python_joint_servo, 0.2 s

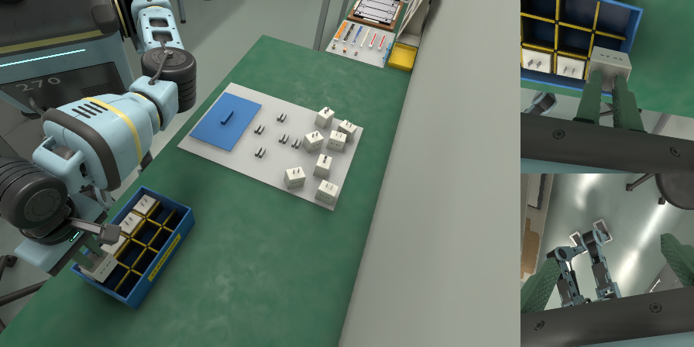R joints 152 75 -76 141 -51 109 -91, 280 -298 258, 0 0 -100, -26 -97 0, 110. L joints 127 0 -82 54 -92 99 93, 614 -7 149, 0 0 -100, 63 -77 0, 13. Torso joints 311. Base. Camera 908 152 682, -51 29 -81, 43 90 5
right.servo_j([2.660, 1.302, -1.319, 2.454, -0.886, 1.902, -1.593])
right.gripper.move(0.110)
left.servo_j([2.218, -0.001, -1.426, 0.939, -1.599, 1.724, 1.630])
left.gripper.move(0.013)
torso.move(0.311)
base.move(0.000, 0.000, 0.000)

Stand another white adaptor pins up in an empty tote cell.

left.servo_j([2.201, -0.006, -1.435, 0.923, -1.604, 1.716, 1.618])
left.gripper.move(0.000)
